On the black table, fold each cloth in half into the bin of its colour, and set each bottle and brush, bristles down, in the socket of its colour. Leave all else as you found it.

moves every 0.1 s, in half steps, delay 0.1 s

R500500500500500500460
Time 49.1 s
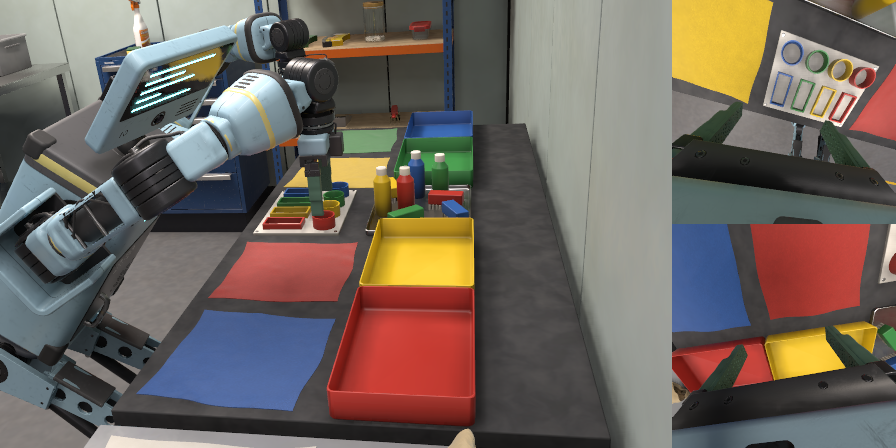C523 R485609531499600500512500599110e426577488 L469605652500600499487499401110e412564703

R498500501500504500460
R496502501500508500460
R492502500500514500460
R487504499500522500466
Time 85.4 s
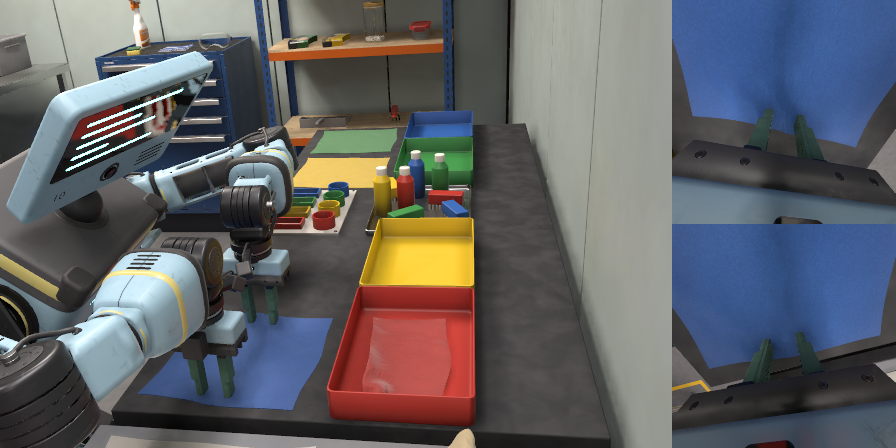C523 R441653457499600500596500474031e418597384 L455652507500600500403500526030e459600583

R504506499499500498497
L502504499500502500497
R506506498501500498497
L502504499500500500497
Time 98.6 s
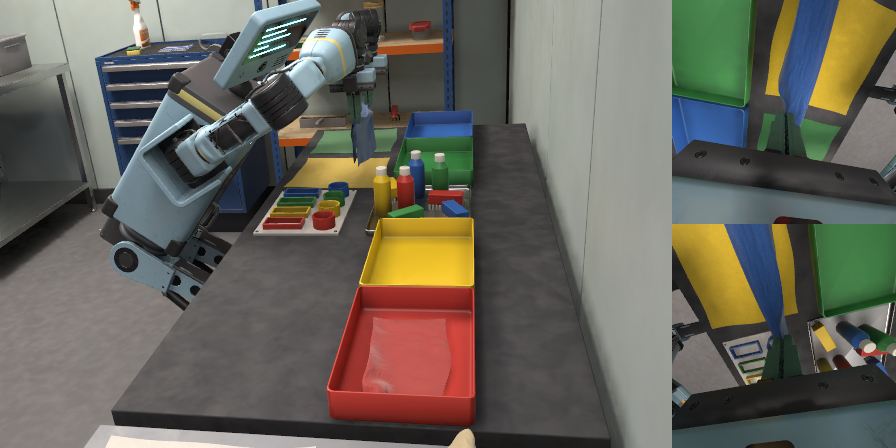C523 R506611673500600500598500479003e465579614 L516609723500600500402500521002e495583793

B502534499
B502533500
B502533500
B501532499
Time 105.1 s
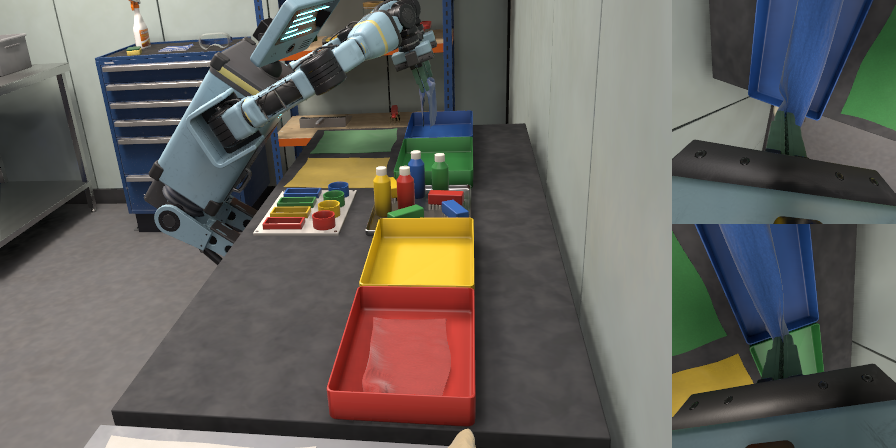C523 R562610739532594494593467482003e487581696 L571609789532594494407533517002e512586850

R558506486496500485500 L559506489498500484500e502502479
R554510487498500486500 L556510491498500484500
R553518489498500486500 L551518490498500486500
R551526490497500488500 L549528490499500490500
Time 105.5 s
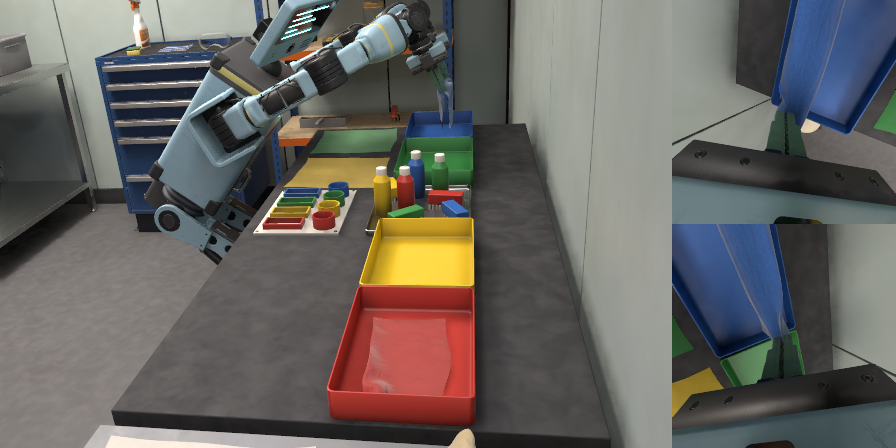C523 R573612737541591493589458483003e489583699 L582610787542591493411542516002e513586846

R543532490498500492500 L543534492500500492500
R535532492498500492500 L534532495498500492500
R527526494498500494500 L524526495498502494500
R517518495499500496500 L516518498499500496500
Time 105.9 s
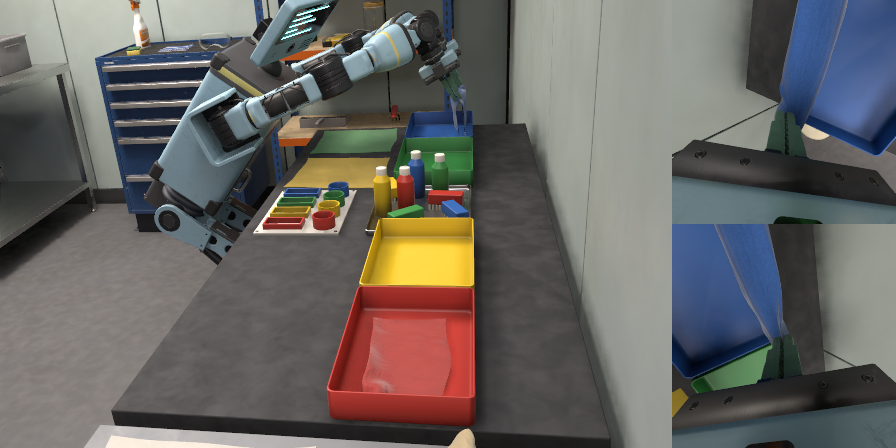C523 R582618735547588491586452484003e492587701 L592617785547588492414548516002e514591842

R508510498 L510510499
R502502499499500498500
hold
hold
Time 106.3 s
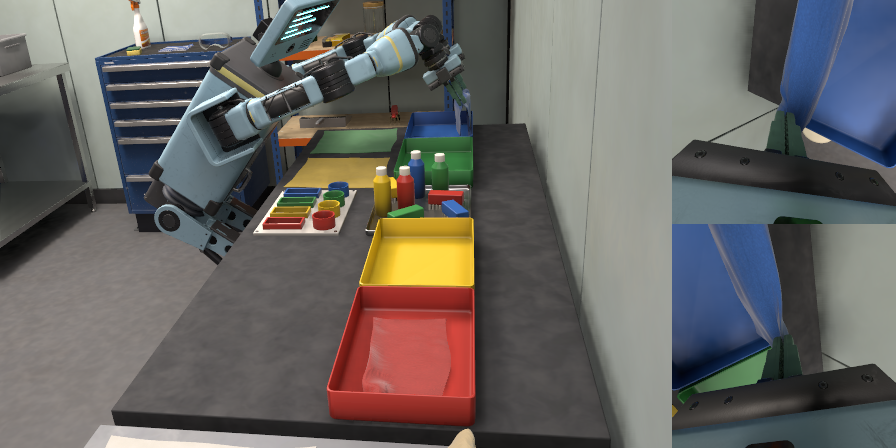C523 R585621734549587491585450484003e492589702 L594619785549587491415550515002e515593841

hold
hold
hold
hold
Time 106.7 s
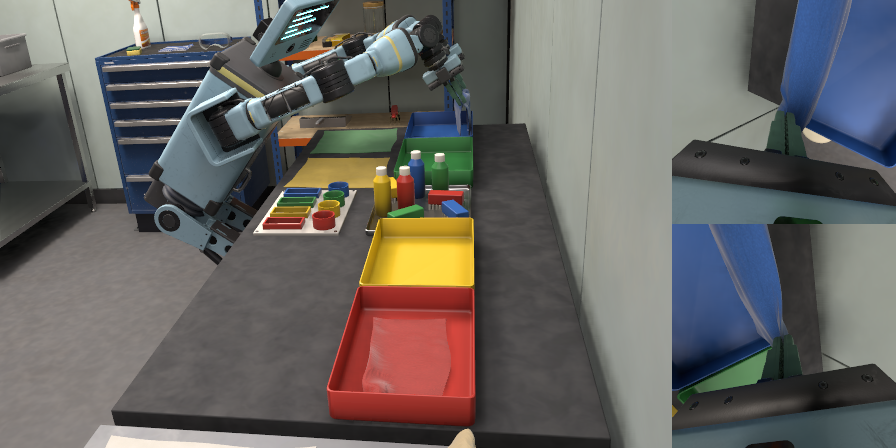C523 R585621734549587491585450484003e492589702 L594619785549587491415550515002e515593842

hold
hold
hold
hold
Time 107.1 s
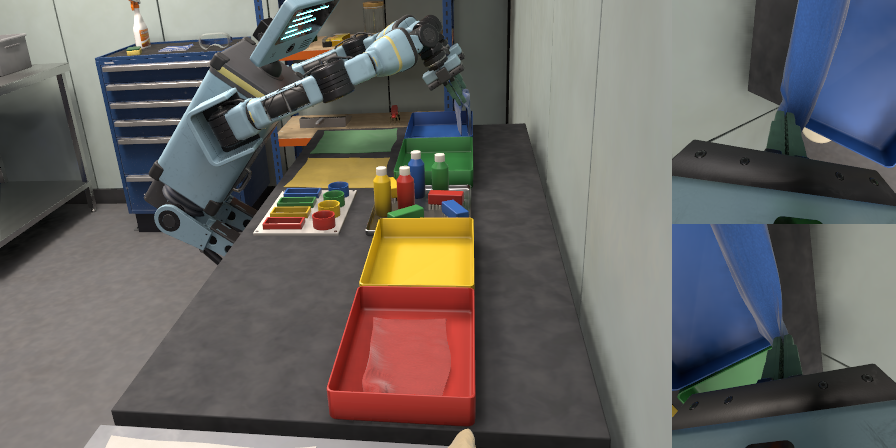C523 R585621734549587491585450484003e492589702 L594619785549587491415550515002e515593842

hold
R499506498 L500506500
R499512498 L498512501
R499518498 L498518501
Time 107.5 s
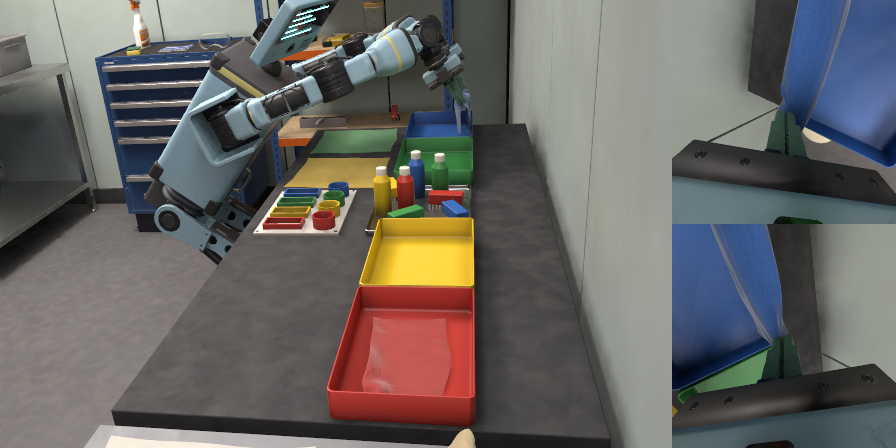C523 R585621734549587491585450484003e492589701 L594619785549587491415550515002e515593842

R498522501 L496522501
R492524500 L492524502
R488522501501500502500 L488522503
R480518504501500504500 L483518505501500502500
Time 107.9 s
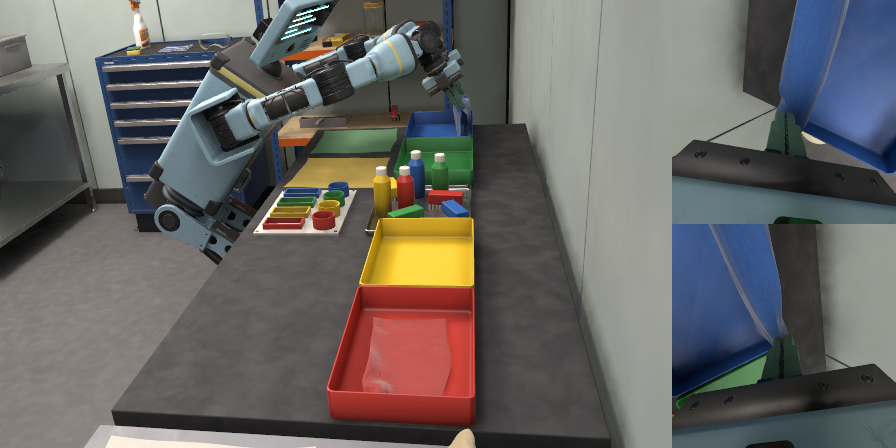C523 R583626735549587491585450484003e492591698 L593625785549587491415550515002e516596846

R474516503 L474514505501500504500e498496521
R470514504501500504500 L471514506501500504500
R468514505 L469514507501500504500
R470516504500500506500 L471518506501500504500
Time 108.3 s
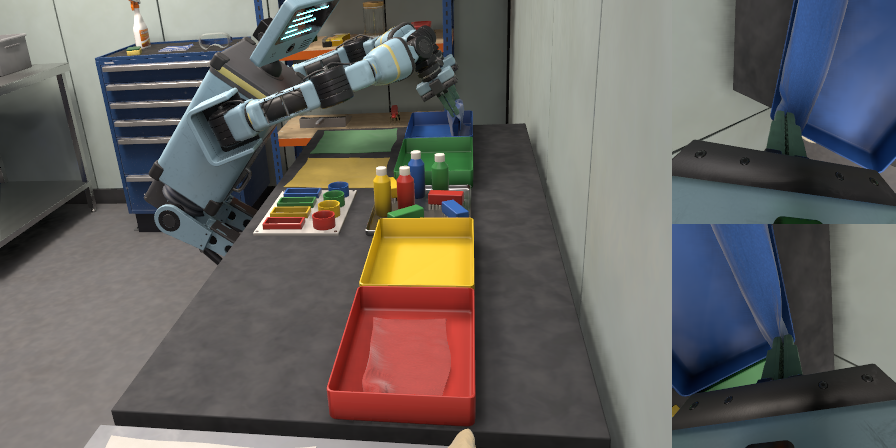C523 R578630736547588492586452484003e491591693 L587628786547588492413548516002e516596851

R474518503500500506500 L473518506502500506500
R476520505502502506500 L474518505502500506500
R476520505502502506500 L474518505502500506500
R474520505500500506500 L474520505502500506500
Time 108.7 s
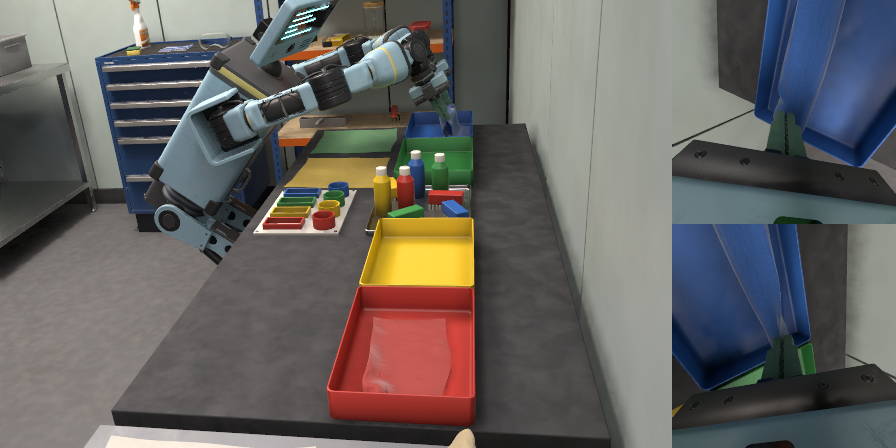C523 R572634737543590492588456483003e490592690 L581632787544590492412544516002e515597855

R474520503500500506500 L476522505502500506500
R476522503502500506500 L476522505502500506500
R476522505502500506500 L474520505502500506500
R474522505500500506500 L475520507502500506500
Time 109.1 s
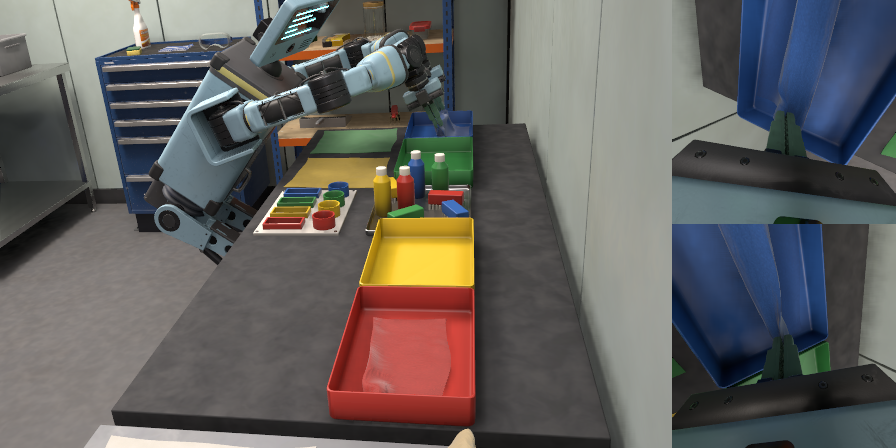C523 R567638738540591493590459483003e490593688 L576636788540591493410541517002e516598857

R474522503500500506500 L476520505500500506500e497500511
R476522503502500506500 L476522505500500506500
R476520505502500506500 L476520505502500506500
R476520505500500508500 L477522507502500508500
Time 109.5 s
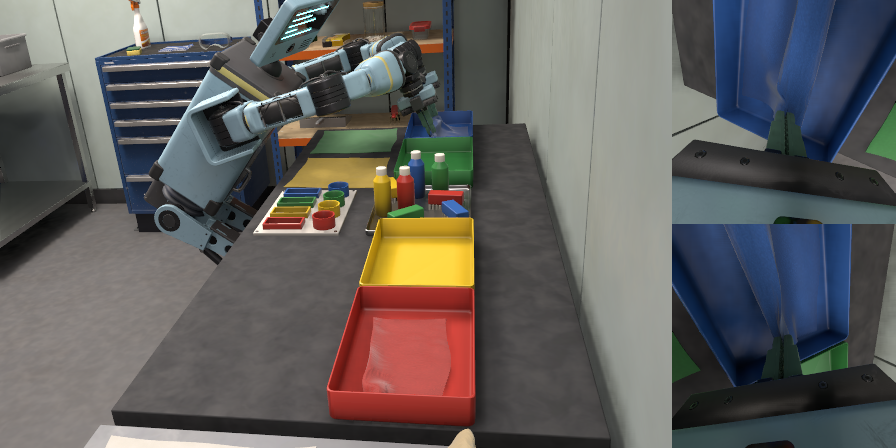C523 R561643739536593494592464483003e489595685 L570641789536593493408536517002e515600860

R478520504501500510500 L479520506503500510500
R480520504501500510500 L478518504503500510500
R480518502503500510500 L478518504503500512500
R482516501503500510500 L482516503503500512500
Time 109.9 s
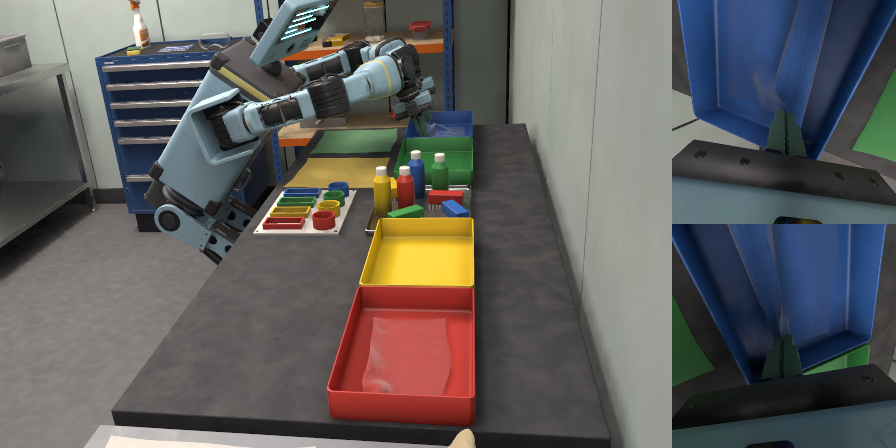C523 R556647740529596494594470483003e489597685 L565646790529595495406530517002e515602861

R486512502501500510500 L486514502501500510500
R490510503500500508500e502496506 L490510503500500506500
R492506502502500506500 L493506504501500504500
R496502499
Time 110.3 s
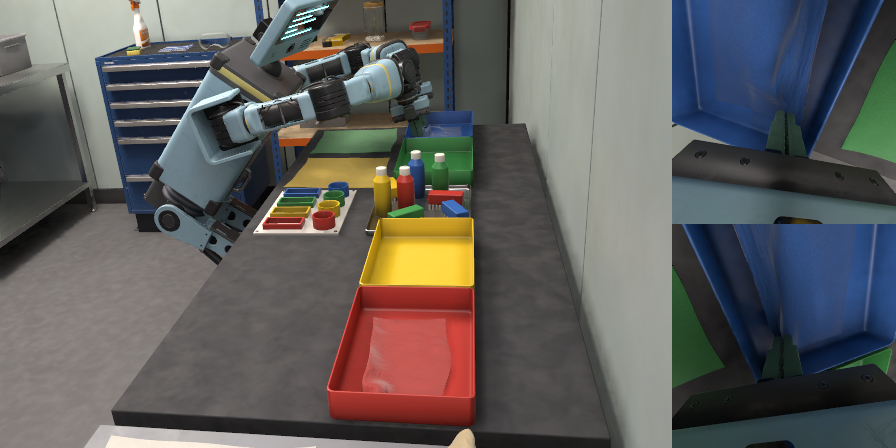C523 R553650740523597496596477482003e489597685 L563648790523597495404524518002e516603861

hold
hold
R500500500498500501500
hold
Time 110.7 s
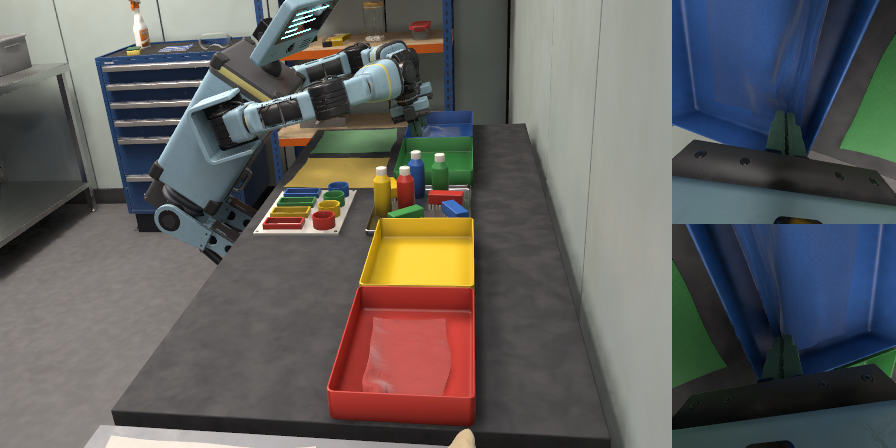C523 R553650740522597496596478482003e489597685 L562648791523597496404523518002e516603861

R502498499
R504494499 L504494499501500502500
R506488498 L508488498
R510480497501500502500 L510480499501500502500
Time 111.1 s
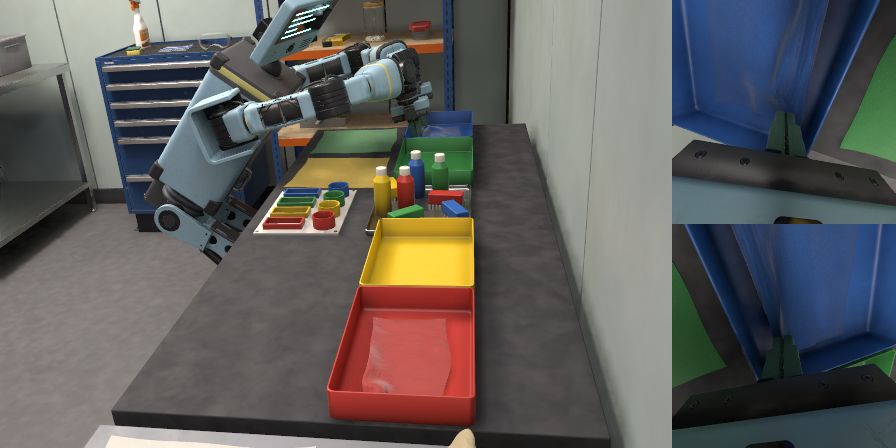C523 R553649740522597496596478482003e489597685 L563648790522598496404522518002e516602860

R513474496501500504500 L514474498501500504500
R516468498501500504500 L516466498
R514462498499500504500 L514462498501500504500
R510460497499500504500 L510460499501500504500
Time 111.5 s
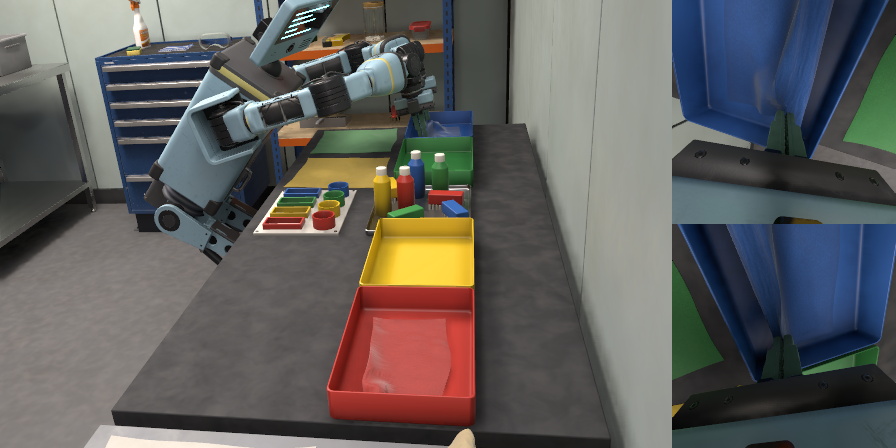C523 R556644740520598497596480482003e490595688 L565642790520598496404520518002e516600857

R506460498501500504500 L508460500501500504500
R502460499502500506500 L502460499502500506500
R498458499500500508500 L498460501502500508500
R496458499500500508500 L496458501502498508500e494470479
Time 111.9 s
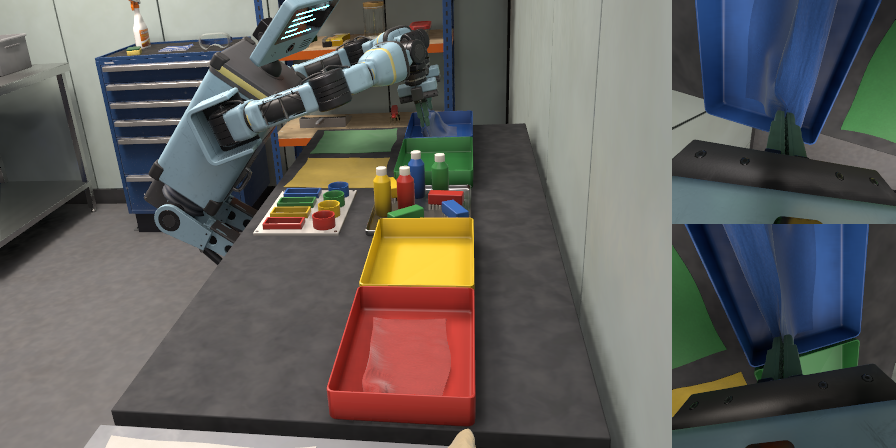C523 R558635739516599497597484482003e490592691 L567633790516599496403517518002e516597853

R494456502502500508500 L496456501502498508500e493470477
R492458500502500508500 L494458502502500508500
R490462501500500508500 L490464503502500508500
R486468502500500508500 L487468504502500508500
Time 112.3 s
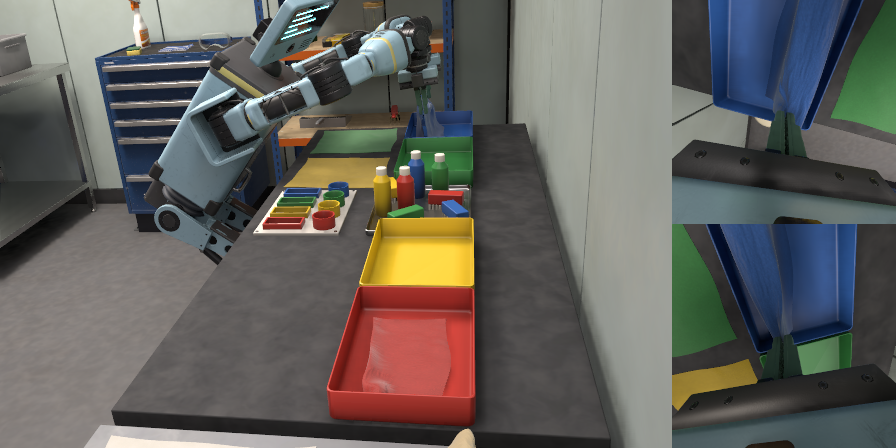C523 R556626740510599499598490482003e490588695 L566624790510599498402510518002e514591849

R480476504500500508500 L480474504502500508500
R482484503500500506500 L480482504502500508500
R486488502502500506500 L487490504
R492494500 L492496502
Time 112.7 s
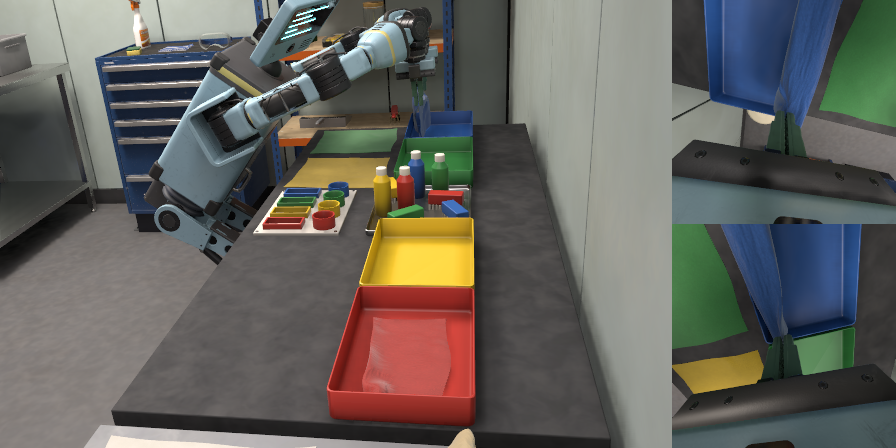C523 R553620740505600499598495482003e490586697 L562618790505600499402505518002e514589847

hold
hold
L501500502
hold
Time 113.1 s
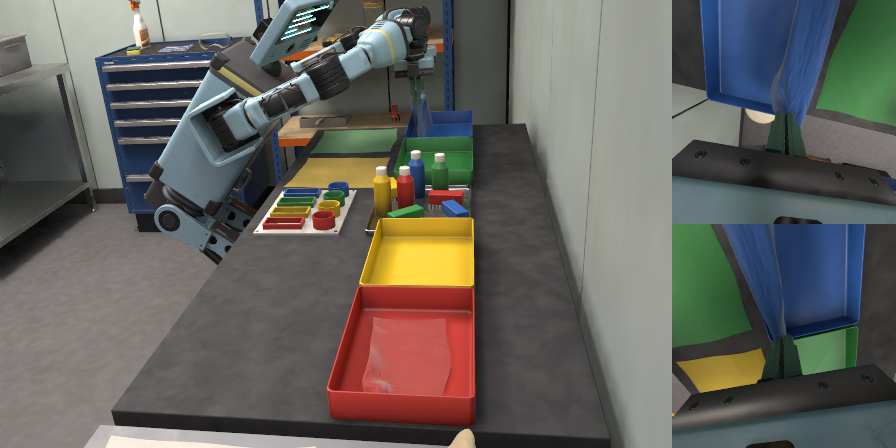C523 R552619740503600500598497482003e490585697 L561618791504600499402504518002e513589847

hold
hold
hold
hold
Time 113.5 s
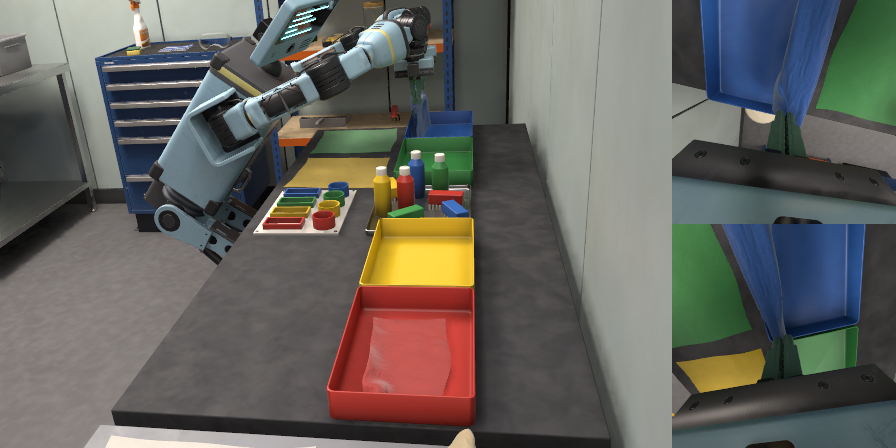C523 R552619740503600500598497482003e490585697 L561618791504600499402504518002e513589848

hold
hold
hold
hold
